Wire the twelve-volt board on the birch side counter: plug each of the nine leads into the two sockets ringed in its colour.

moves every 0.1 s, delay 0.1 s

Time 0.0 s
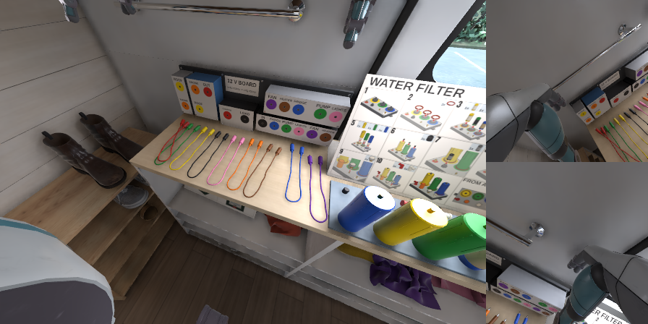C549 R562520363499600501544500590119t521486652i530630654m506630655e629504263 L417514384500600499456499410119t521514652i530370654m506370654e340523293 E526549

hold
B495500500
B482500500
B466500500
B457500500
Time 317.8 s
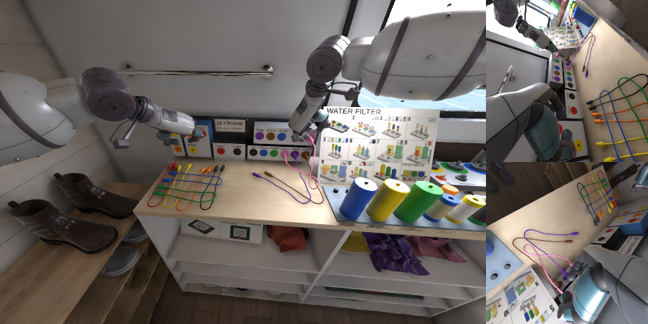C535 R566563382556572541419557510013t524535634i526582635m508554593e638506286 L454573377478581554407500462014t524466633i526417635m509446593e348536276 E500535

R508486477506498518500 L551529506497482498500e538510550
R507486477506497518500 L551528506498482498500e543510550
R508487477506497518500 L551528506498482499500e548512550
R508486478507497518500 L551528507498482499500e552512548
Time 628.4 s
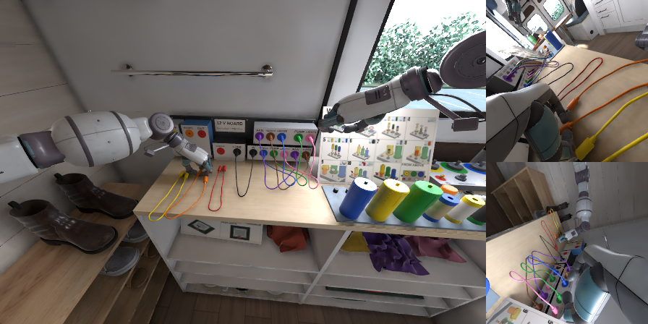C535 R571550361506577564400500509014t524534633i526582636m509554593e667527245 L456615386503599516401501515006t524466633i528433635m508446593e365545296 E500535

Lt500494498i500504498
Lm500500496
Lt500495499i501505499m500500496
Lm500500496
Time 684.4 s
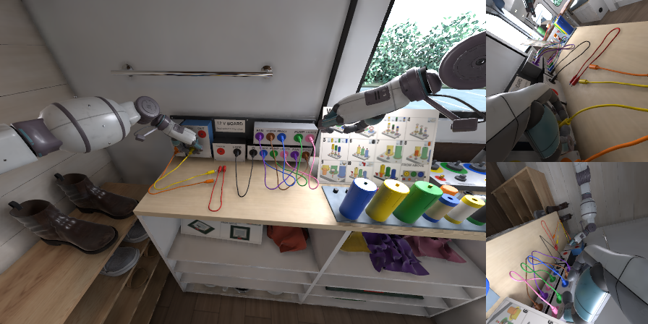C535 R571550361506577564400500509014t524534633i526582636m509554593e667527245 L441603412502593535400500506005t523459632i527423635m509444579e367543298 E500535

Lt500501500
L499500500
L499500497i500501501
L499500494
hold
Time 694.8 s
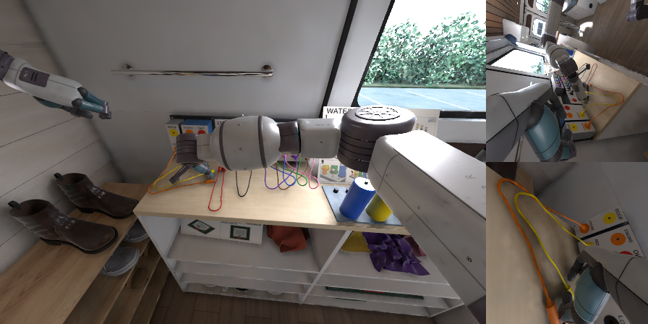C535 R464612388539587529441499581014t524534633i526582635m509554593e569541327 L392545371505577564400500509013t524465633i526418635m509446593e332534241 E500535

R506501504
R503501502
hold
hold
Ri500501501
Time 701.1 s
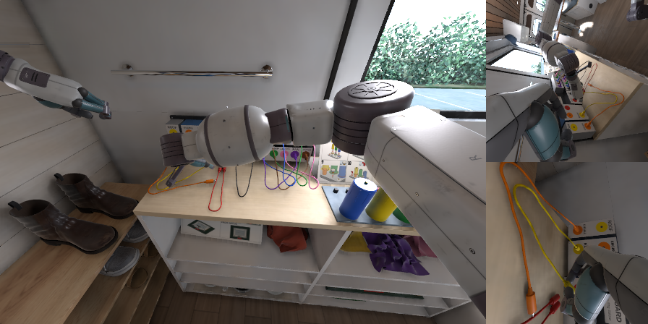C535 R466599390554572544437500578000t523544633i527573635m509556579e562529328 L392545371505577564400500509013t524465633i526418635m509446593e332533241 E500535

R486464506494482505500t502512494i502489494e524485495
R477475509493481505500t503514493i503487493e513491497
R471481513493481505500t503516492i503485492
R465488515493481505500t503517491i503484491
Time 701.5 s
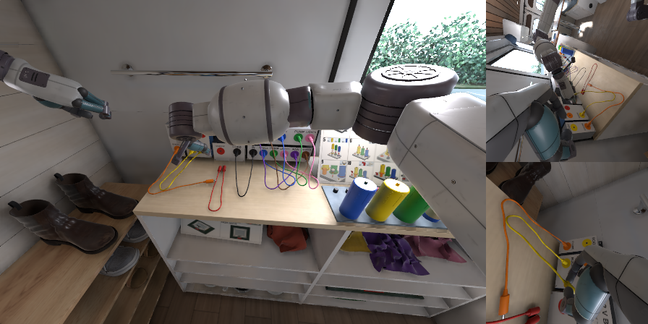C535 R458585393535579550417501556000t524544633i528572635m509556578e571522326 L392545371505577564400500509013t524465633i526418635m509446593e332533241 E500535

R461491516493481504500
R458494516493481504500e478506503
R457494517493481504500t505515493i495485491
R458495517493481503500
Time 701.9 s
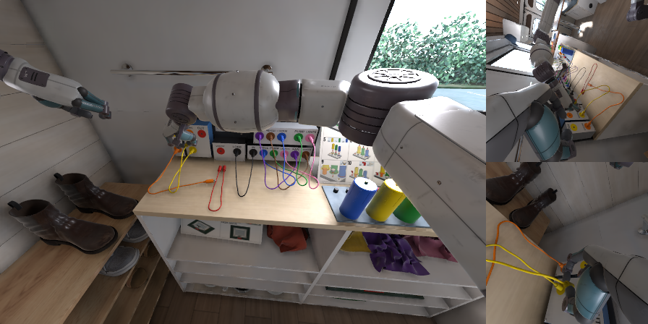C535 R441582400518586549406501533000t521547631i536571635m509556578e562525327 L392545371505577564400500509013t524465633i526418635m509446593e332533241 E500535

R460496516493482503500
R466497514495485502500
R474497511496489502500t507514493i497484489
R483498507497493501500e478506500
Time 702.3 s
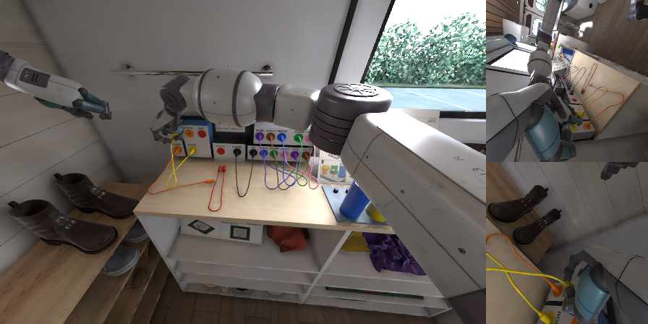C535 R427581405506590544401501512000t521546631i532572635m509556578e549531328 L392545371505577564400500509013t524465633i526418635m509446593e332533241 E500535

R489498504499495501500
Rt508516493i502484490
Rt506513495i502487493
Rt505509497i500491495m500500499
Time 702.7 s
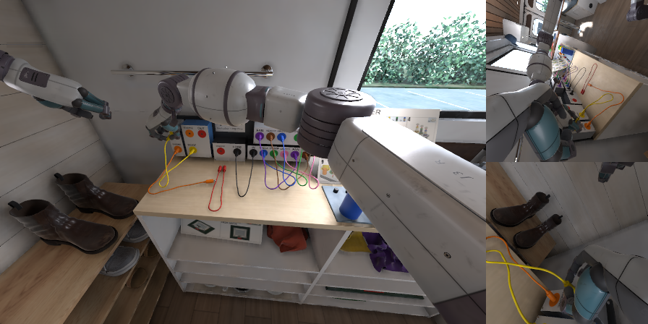C535 R424580406504590543400500508000t524545632i531572635m509556578e545532328 L392545371505577564400500509013t524465633i526418635m509446593e332533241 E500535

Rt504506498i498492495
Ri500493496
Rm500500501
hold
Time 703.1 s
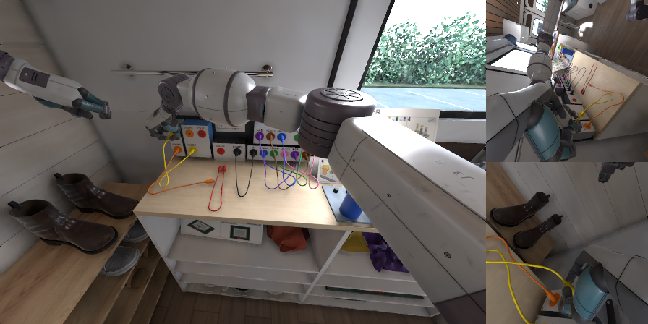C535 R424580406504590543400500508001t527543633i527573635m509556577e546532328 L392545371505577564400500509013t524465633i526418635m509446593e332533241 E500535

hold
hold
hold
hold
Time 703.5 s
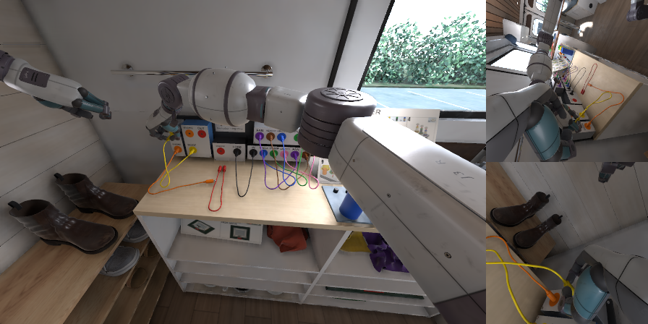C535 R424580406504590543400500508001t527543633i527573635m509556578e546532328 L392545371505577564400500509013t524465633i526418635m509446593e332533241 E500535

hold
R500500500499500500500
Rt500507497
hold
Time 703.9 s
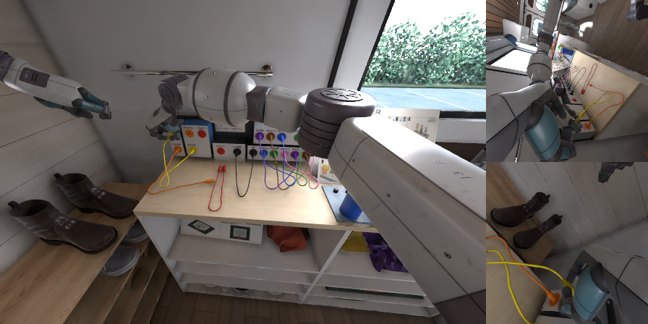C535 R424580406504590542400500508001t527543633i527573635m509556578e545532328 L392545371505577564400500509013t524465633i526418635m509446593e332533241 E500535

hold
hold
hold
R499500504499499500500
R498499508498498500500
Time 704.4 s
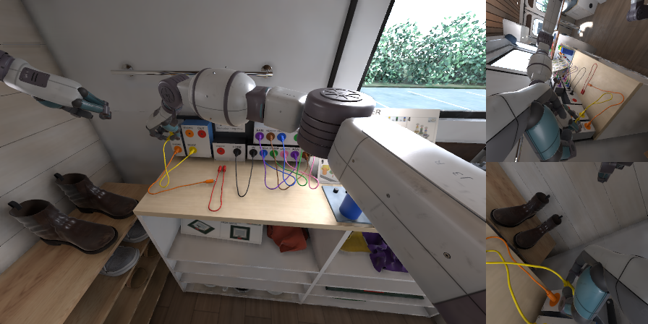C535 R424580406503590542400500507001t526543633i527573635m509556578e545532328 L392545371505577564400500509013t524465633i526418635m509446593e332533241 E500535

R498499509497498500500
R499499508497498500500t501509496i502491495
R500500507
R500500506499499500500t500507497i501493496
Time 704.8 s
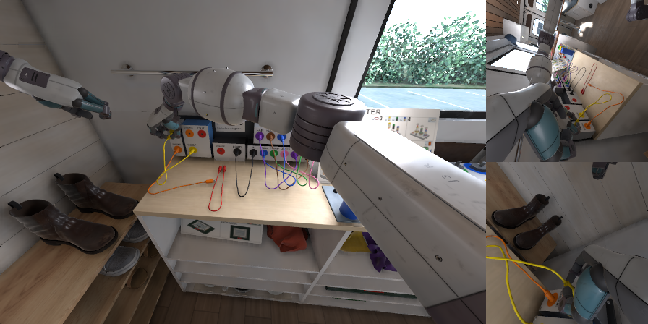C535 R423580409502592539400501505001t526543633i527572635m509556578e541534328 L392545371505577564400500509013t524465633i526418635m509446593e332533241 E500535

R500499505
R501500504
R501500503
hold
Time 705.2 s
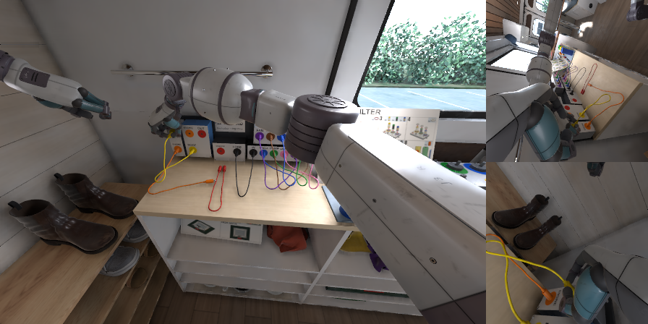C535 R423580411502592538400501504001t526543633i527573634m509556578e539535327 L392545371505577564400500509013t524465633i526418635m509446593e332533241 E500535

Rt501508497i502492496
Rt501510496i502490495
Rt501512495i502488493
Rt501513494i502486492
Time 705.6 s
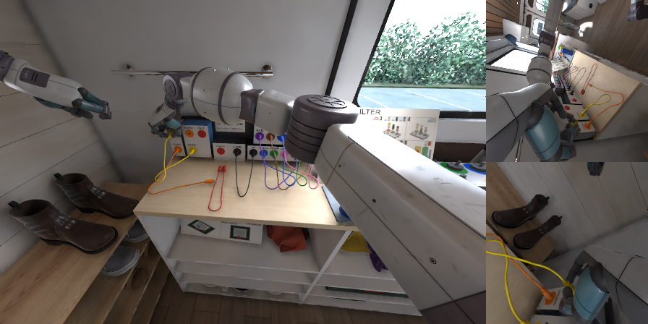C535 R423580411502592538400501504001t526543633i527573634m509556578e539535327 L392545371505577564400500509013t524465633i526418635m509446593e332533241 E500535

Rt502518491i504483489
Rt503526485i505476483m500499501
Rt503526485i506475483
R501500503t503526485i506474482
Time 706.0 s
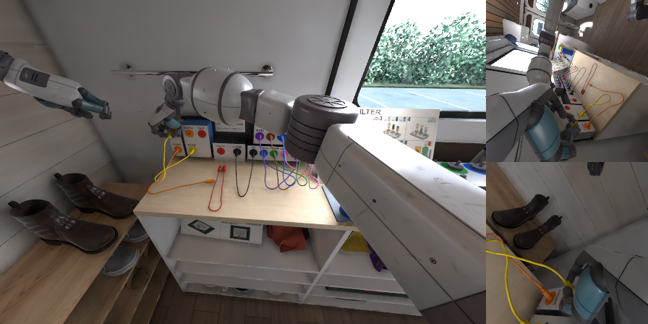C535 R423580411502592538400501504000t526544633i527573634m509556579e539535327 L392545371505577564400500509013t524465633i526418635m509446593e332533241 E500535

R501500504
hold
R502500504
hold
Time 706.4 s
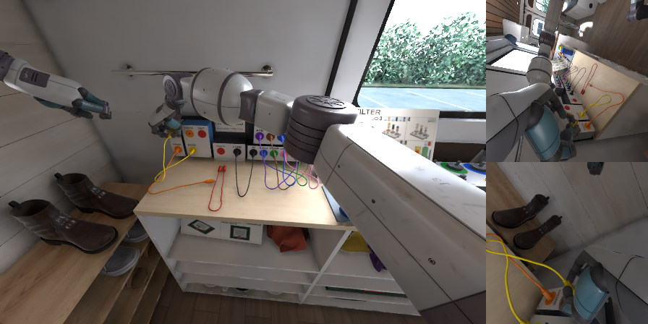C535 R423580412502592538400501504000t526544633i527572634m509555579e539535328 L392545371505577564400500509013t524465633i526418635m509446593e332533241 E500535

hold
R501500499
R500500494
R500500494
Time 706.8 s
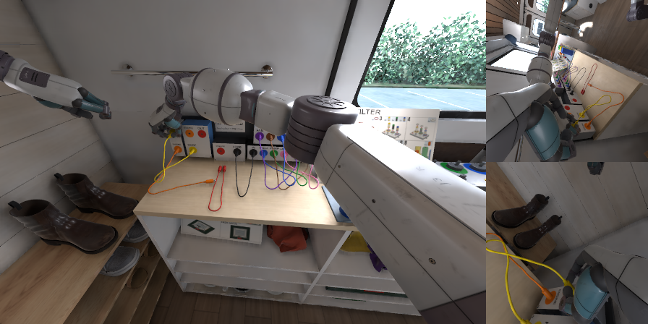C535 R423580412502592539400501504000t526545633i527572634m509555579e539535328 L392545371505577564400500509013t524465633i526418635m509446593e332533241 E500535

Rt503523488i505477484m500501499
Rt502519491i504480487m500501497
R500501500t502515494i504483490
Rt501511496i502486492
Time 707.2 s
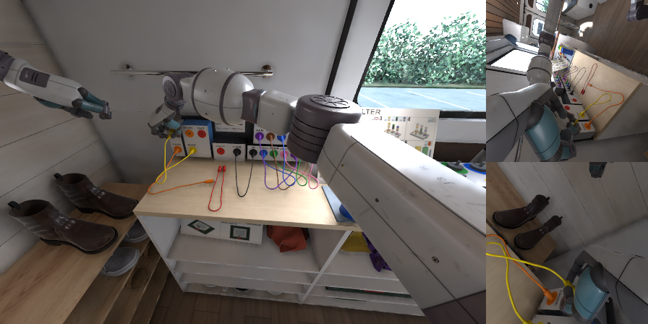C535 R423580410502592539400501504000t525545632i527573635m509556578e540535328 L392545371505577564400500509013t524465633i526418635m509446593e332533241 E500535

R501501502t502510496
R501500504t502511496m500500501
R500500505
R500500503
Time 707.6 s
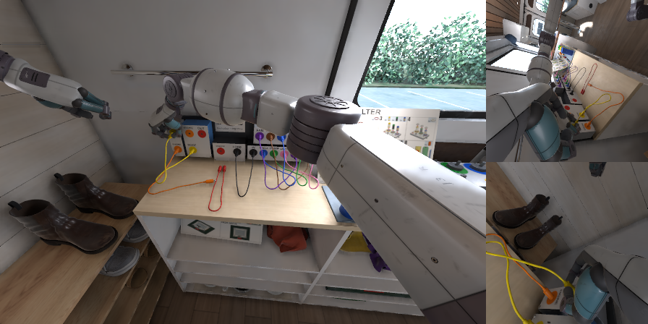C535 R424580411502592538400501504000t524544633i527572635m509556576e540535328 L392545371505577564400500509013t524465633i526418635m509446593e332533241 E500535

hold
R501500502t501515493i503484490m500500501
Rt502517491i504482488
Rt503520490i505479486
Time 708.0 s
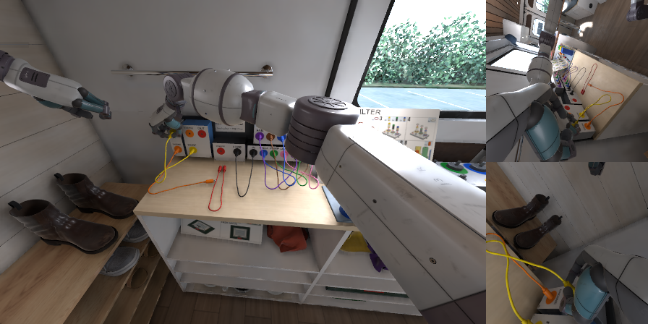C535 R424580411502592538400501504000t525544633i527572635m509556577e540536328 L392545371505577564400500509013t524465633i526418635m509446593e332533241 E500535

Rt503522488i505477484
Rt504526486i506474481
R500500499
R500500495e505496500
